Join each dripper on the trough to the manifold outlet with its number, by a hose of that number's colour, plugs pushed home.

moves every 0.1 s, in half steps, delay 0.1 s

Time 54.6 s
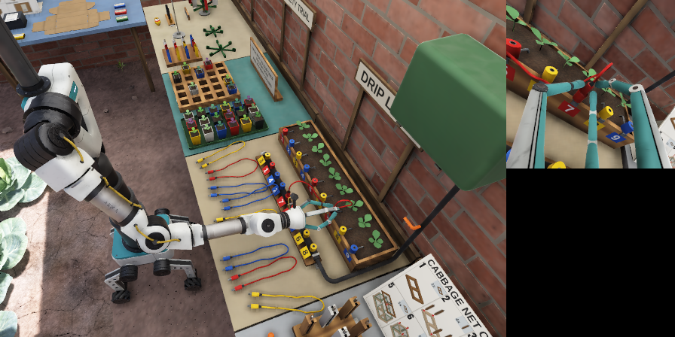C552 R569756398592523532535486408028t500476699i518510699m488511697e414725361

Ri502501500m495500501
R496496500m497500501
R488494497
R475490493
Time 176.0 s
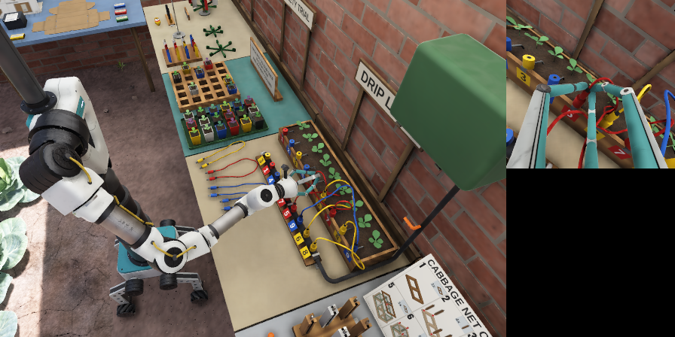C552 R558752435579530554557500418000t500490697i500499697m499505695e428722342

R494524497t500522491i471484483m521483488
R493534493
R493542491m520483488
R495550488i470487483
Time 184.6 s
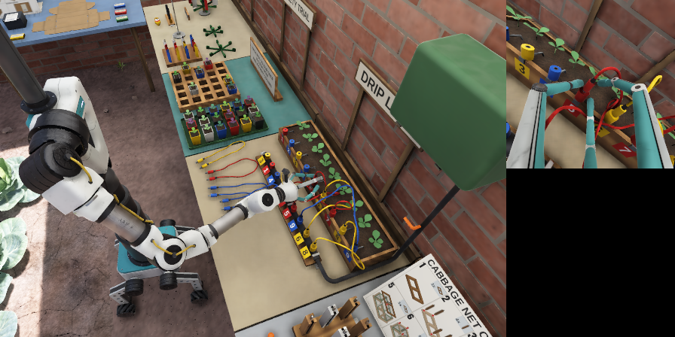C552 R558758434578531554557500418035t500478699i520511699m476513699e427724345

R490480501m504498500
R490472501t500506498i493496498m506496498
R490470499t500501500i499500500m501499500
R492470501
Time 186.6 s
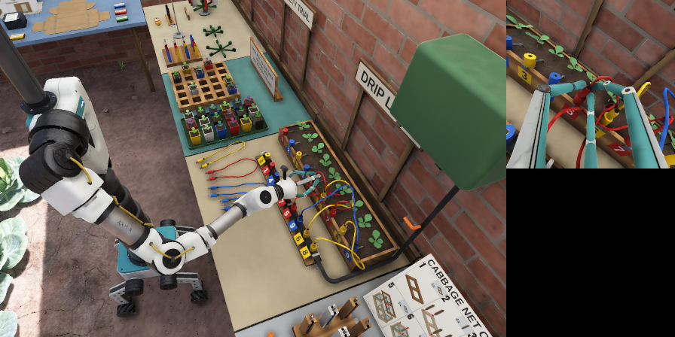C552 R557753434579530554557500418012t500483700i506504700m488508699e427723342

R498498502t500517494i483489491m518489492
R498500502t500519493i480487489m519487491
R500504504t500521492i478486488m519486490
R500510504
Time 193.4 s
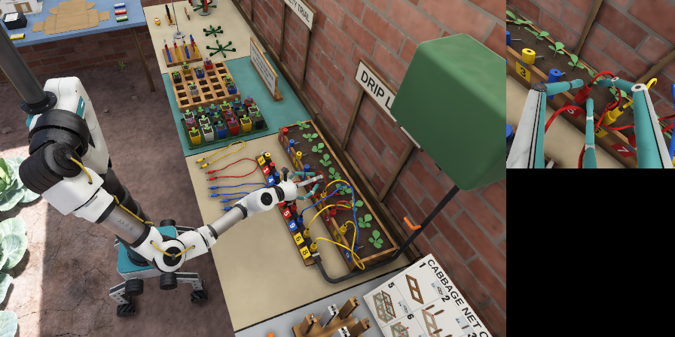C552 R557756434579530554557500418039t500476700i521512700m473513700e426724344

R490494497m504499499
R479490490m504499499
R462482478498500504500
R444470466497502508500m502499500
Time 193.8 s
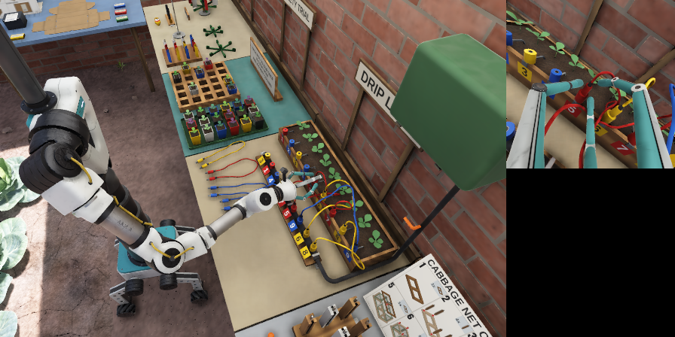C552 R555755433579531554556500417035t500476700i520512700m478512699e425724341

R431458455492504517500e499450394
R420450450489506527500
R414446447484508538500
R408446445482510544500
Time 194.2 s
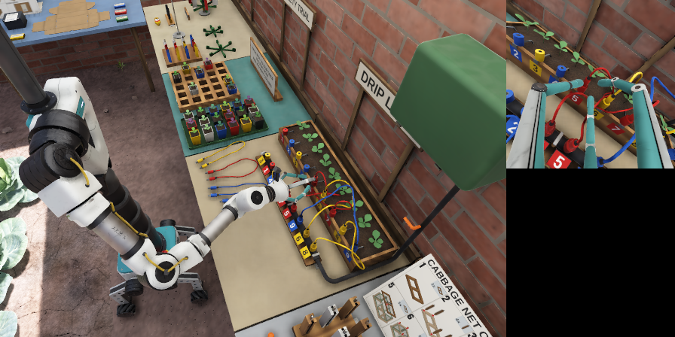C552 R545749425576541550554502416035t500476700i520512700m479512699e426715325

R408446443479510548500e535382408
R406446445479510550500e532388424
R408444445479510550500e532394440
R408448449479510550500
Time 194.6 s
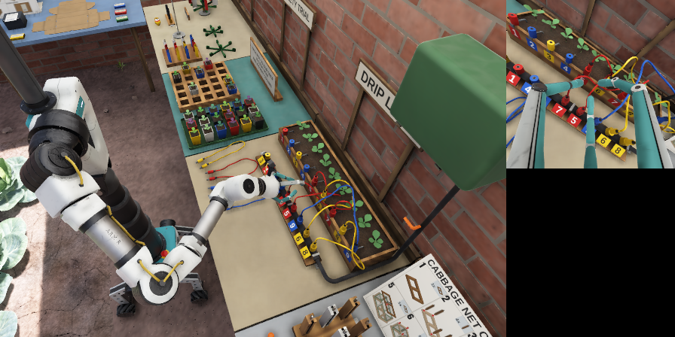C552 R531742416566564540548506412034t500476700i520512700m479512699e431699312

R407462459477508551500
R409480475477508551500
R409506495479510550500
R411530511479510550500
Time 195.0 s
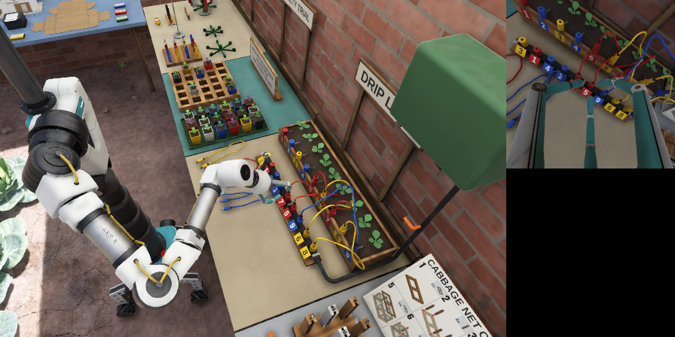C552 R516740409548583529541508409034t500476700i520512700m479512699e435690310

R410546523479510548500e541496548
R410554527479510548500
R411560531479510548500
R411560531479512548500
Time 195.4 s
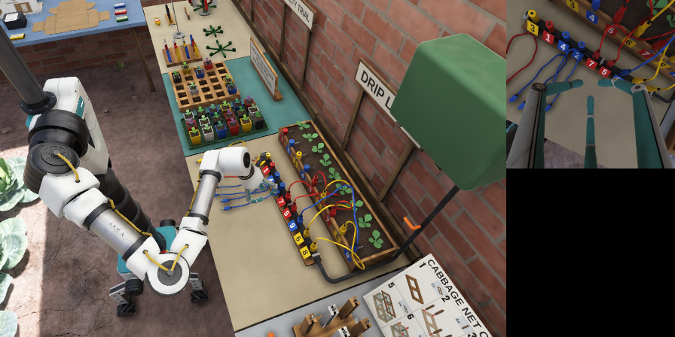C552 R501749412527595517534508406034t500476700i520512700m479512699e441690318

R411564531479512548500
R411564531479512548500
R411564531479510548500e529514565
R413564531479510548500e527512564
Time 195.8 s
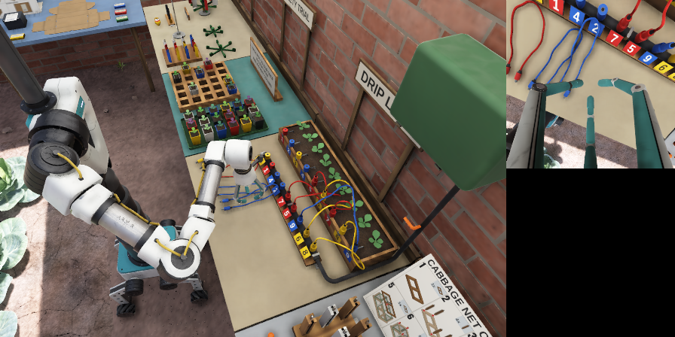C552 R486759416502600506526505404034t500476700i520512700m479512699e446694329

R418566527480510544500e520514560
R428566524484508538500e512522555
R444570518489506529500
R461568510492504519500
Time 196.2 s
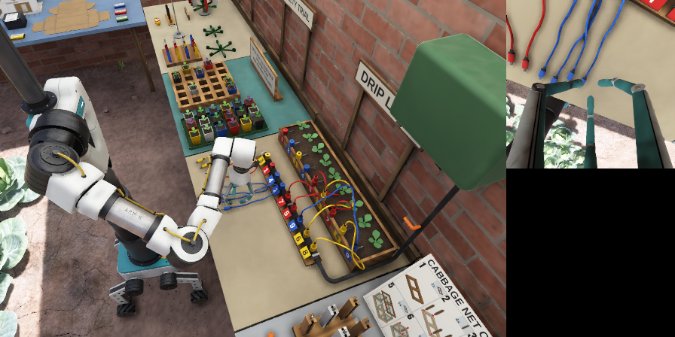C552 R473770419481598497522501402034t500476700i520512700m479512699e448696338

R476556504
R486542503
R492524503
hold
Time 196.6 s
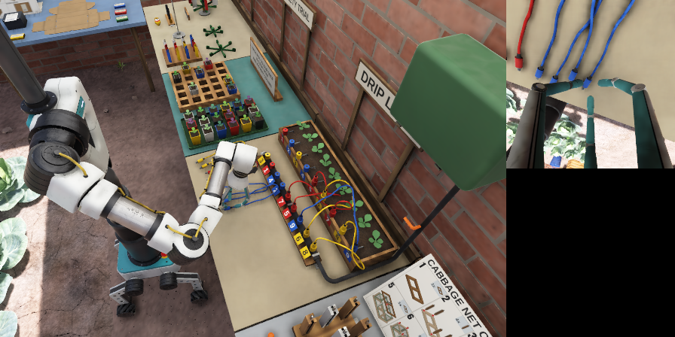C552 R470778419476597495520500402034t500476700i520512700m479512699e447700340

hold
hold
R498498500
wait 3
R496504502
R494512501
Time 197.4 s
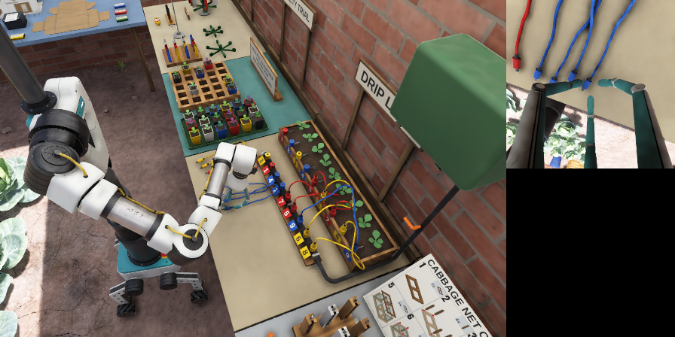C552 R470778419476597495520500402034t500476700i520512700m479512699e447700340

R492526501
R490534501
R490538501
R490536499
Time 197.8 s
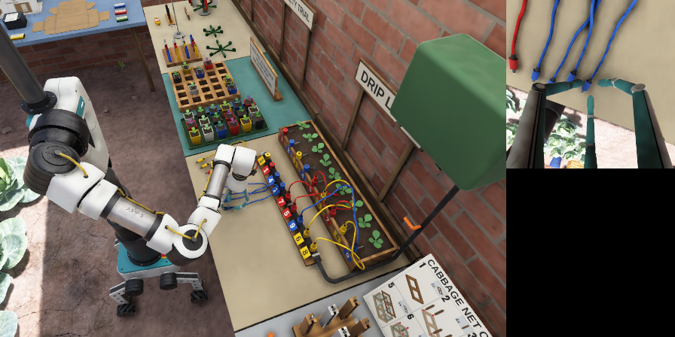C552 R469782419476597495521500402034t500476700i520512700m479512699e446702341

R492528499
R492520501
hold
Ri502500501
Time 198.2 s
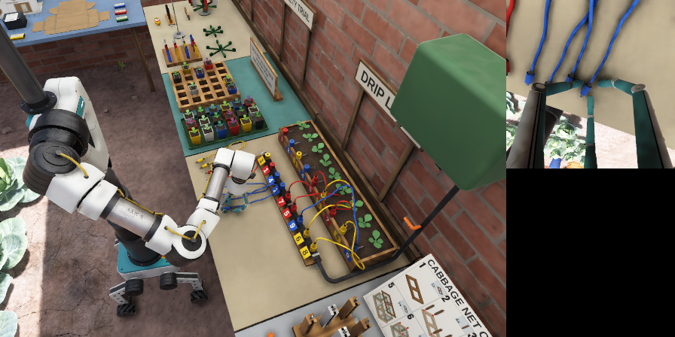C552 R469786419477597495520500402033t500476700i518512698m479512699e445704341

Rt500506500i499498502m504498500
Ri499498502
Rt500506500m504498500
Rt500506500i499498502m504498500
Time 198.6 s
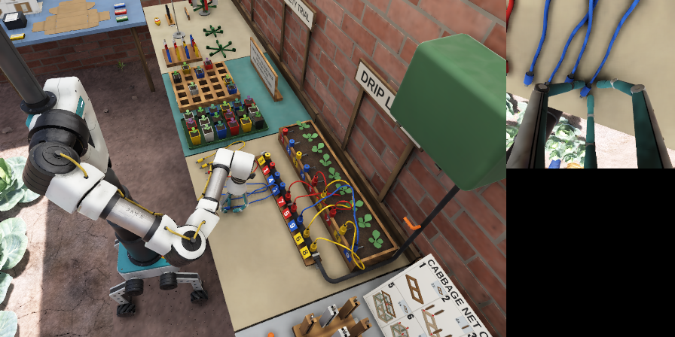C552 R468786419478597495520500402024t500482700i515510698m483510699e445704341

Rt500506500i500498502m504498500
Rt500501500i500498502m500499500
Ri499498502
Rm500499500
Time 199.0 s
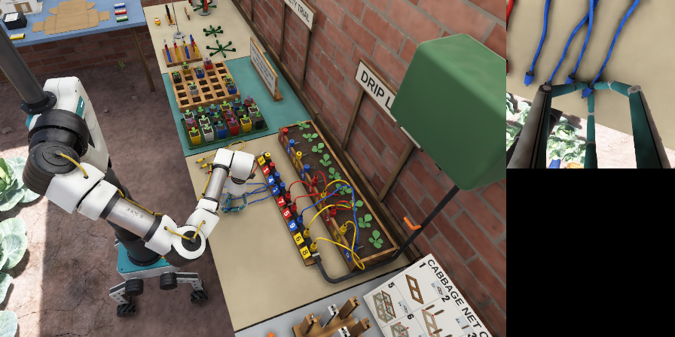C552 R468786419477597495520500402018t500485700i510507698m484510700e445704341

Rt500502499i503500501
Rt500510497i495496498m511493496
Rt500517494i486490494m520488492
Rt500522491i479486490m525484488
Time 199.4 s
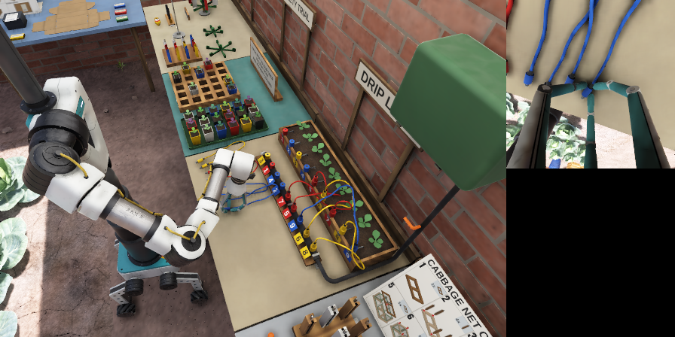C552 R468786419477597495520500402013t500487699i509507698m488509699e445704341

Ri480486490m518484491
Rt500520492i481485490m510485494
Rm509484495
Rt500520493i482484491
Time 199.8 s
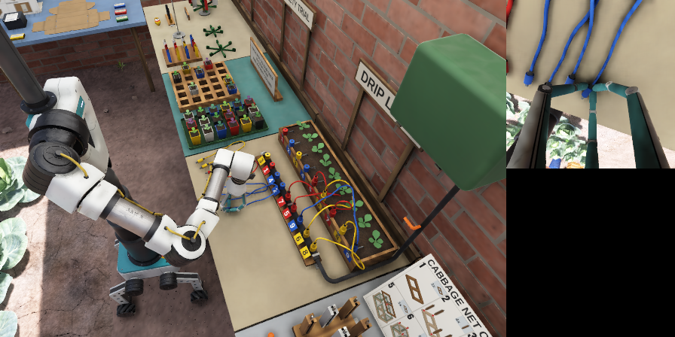C552 R468787419477597495520500402008t500488698i506506697m495508696e444704341

Rm509483495
Ri481487491m516485492
hold
R496498500
R496490500
R498478500502498498500
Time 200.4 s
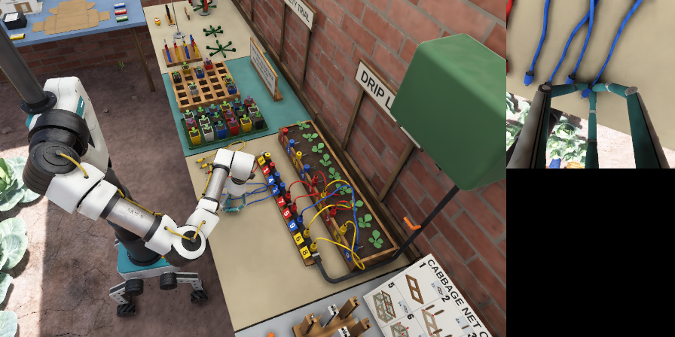C552 R468787419477597495520500402008t500487699i506506697m495508697e445704341

R500460502504498496500t500518494i485488493m513487494
R509448505507496489500t500515495i489490495m509490496
R519444508510494481500e505474469
R529448513515490472500
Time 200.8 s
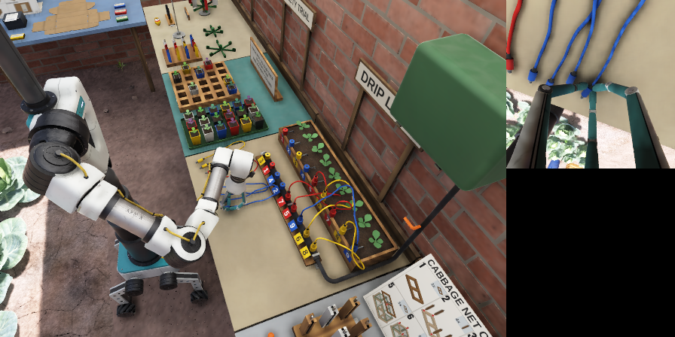C552 R469781419480598497522501402008t500487699i506507698m495508697e445702338

R538454514518486464500
R544458516520484460500
R546460517522484458500
R548462517524484455500
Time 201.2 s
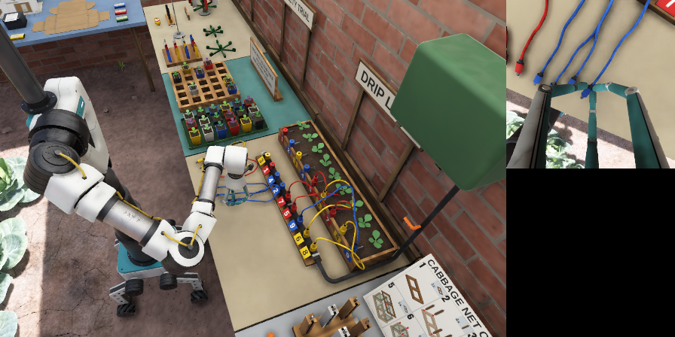C552 R476775421497600505529506405008t500487699i506507698m495508697e444699332

R548462517524484455500
R546464517524484455500
R546464517524484455500
R546464517524486455500
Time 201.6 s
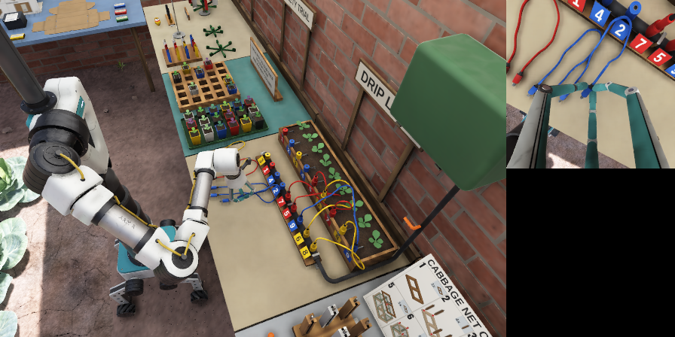C552 R485769425519596519539510408008t500487699i506507698m495508697e440700325

R548464517524486455500e467502455
R548466517524484455500
R550466517524484455500
R548468517524484455500
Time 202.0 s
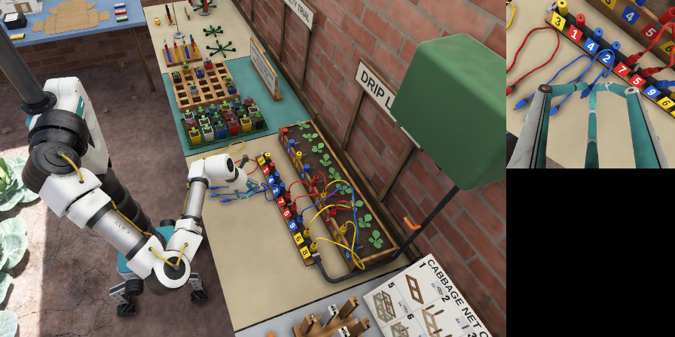C552 R494763428539586532548511413008t500487699i506507698m495508697e435700319

R550468517524484455500
R550470517523484453500
R552472517523484453500e457524476
R552480519523484453500t500516495i487489494m510489495e452536487
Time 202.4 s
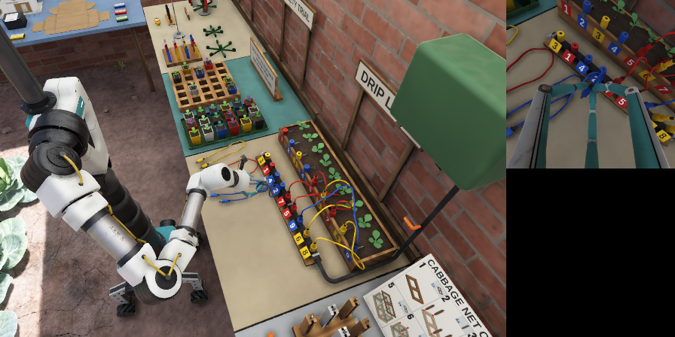C552 R503758432554571546558509419008t500487699i506507698m495508697e429704315

R554490519524484455500t500518493i484488492m513487493e444556500
R556500520524484455500t500521493i482486491m515486492e431578517
R558508520524484455500t500522492i481486490m517485491e422596538
R560514518522484456500e419602557
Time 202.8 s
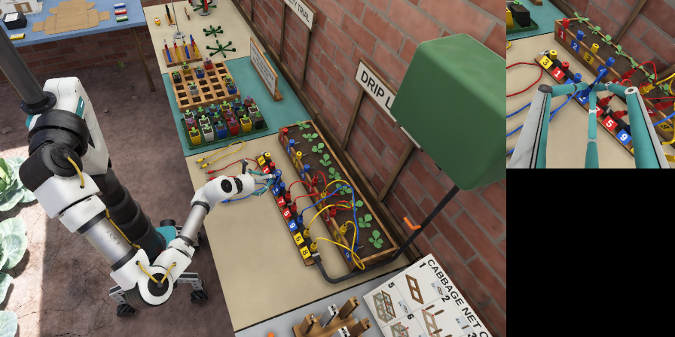C552 R513755436563550559566504425008t500487699i506507697m495508697e420713316

R558520516520486458500t500521492e421602573
R550528513516490464500e432590577
R537536510513492474500
R523538508508496483500t500515495i489490494m508489495
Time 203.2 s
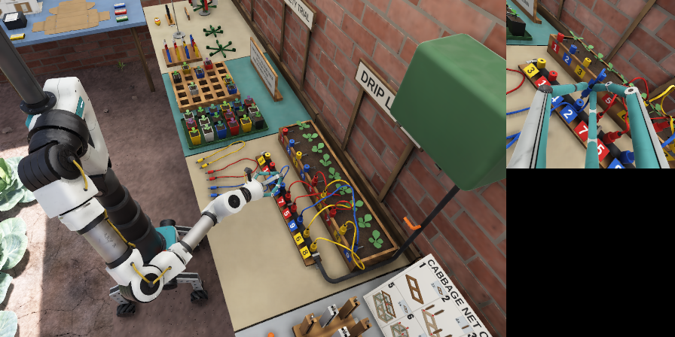C552 R522756439567530568572497430007t500488699i506507697m496508697e410727327

R513532505505498491500
R504522504
Ri488490494m509489495
hold
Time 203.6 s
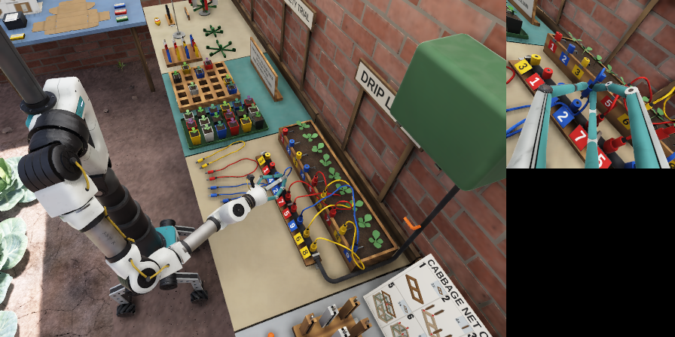C552 R525761440567524570573496431008t500487699i506507698m495508697e407732332

R498500502
hold
hold
R498502502500500498500t500519493i484487492m513487493
R498508502498498496500t500520492i483487491m514486492
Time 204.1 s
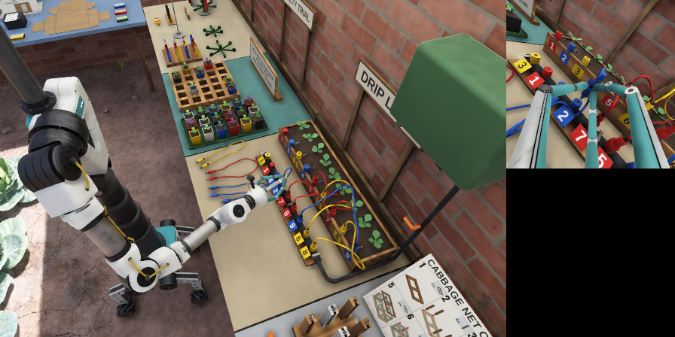C552 R525762440568524570572496431008t500487699i506507698m496508697e407732333

R496516504t500520493m515486492
R496522504498498496500
R496524504498498496500
R496524502
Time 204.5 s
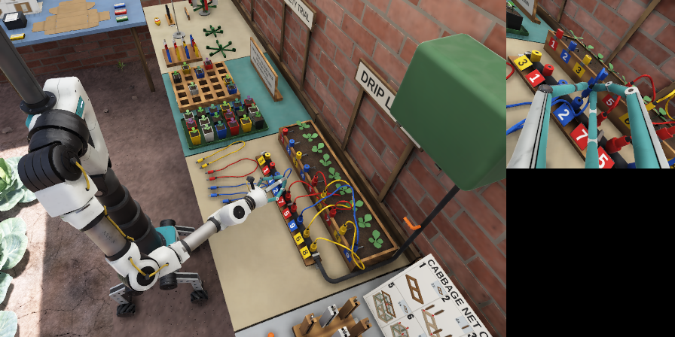C552 R525764440567524570573494432008t500488699i506507697m496509696e405733335

R498526498
R498526498
R500532496t500521492i480485490m515485492
R499538494t500524491i477484488m518483490
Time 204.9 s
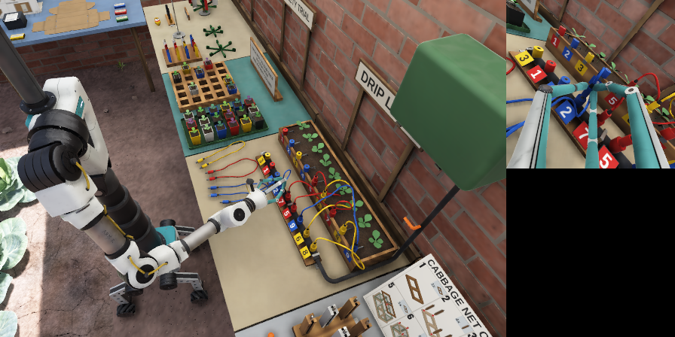C552 R525767440567523571574493433008t500488699i507507698m498509696e404735338

R499538492t500527489i473482486m520481488
R499542490t500528488i471481484m521480487
R501542486
R502542484
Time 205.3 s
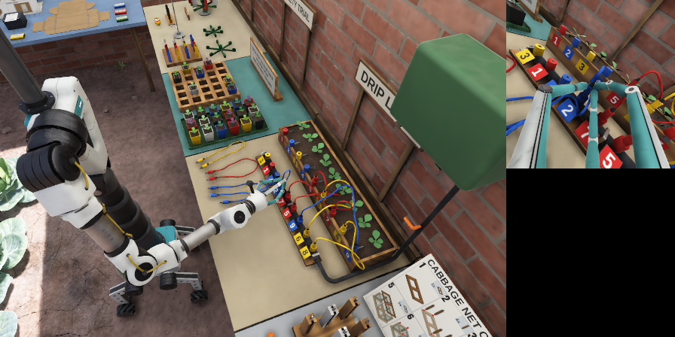C552 R524769440567521571574493433008t500488699i510506698m501508696e403736340

R502540484
R503532486
hold
hold
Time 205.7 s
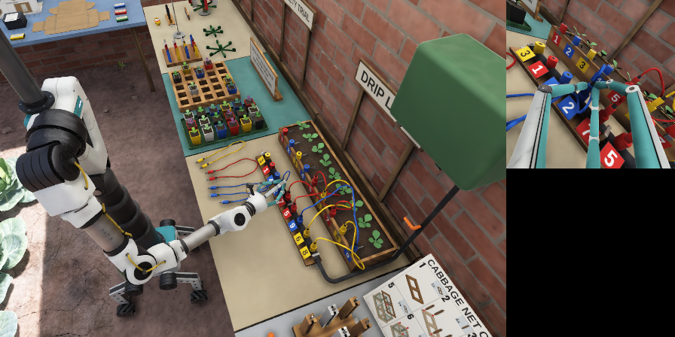C552 R524770439567521572574493433011t500487699i511506698m506508694e403736340

R501522492
R500514496m513482490
R498506500t500520492i477487489m505487494
R498500502t500503498i495498498m488497502
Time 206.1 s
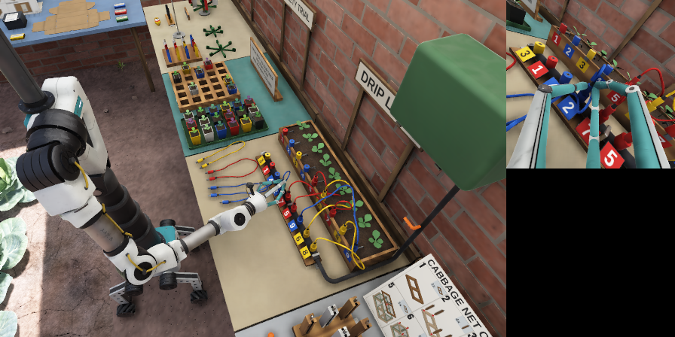C552 R524770439567522571574493433010t500487699i510506698m506508694e403736339

R498500502t500491501i508505501m476503505
R498500502t500490501i511506501m473505506
Rt500490501i510506501m478506504
Rt500497500i504502500m485503502
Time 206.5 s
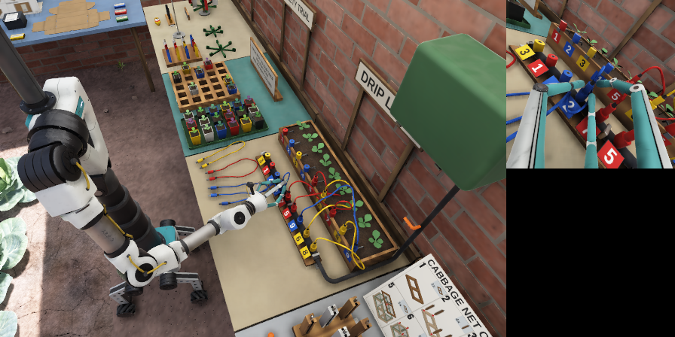C552 R525771439567523570573493432034t500476699i521512699m480512699e403736338

Rm490502501
Ri499499500m494501501
Rt500501500
Rm497501501
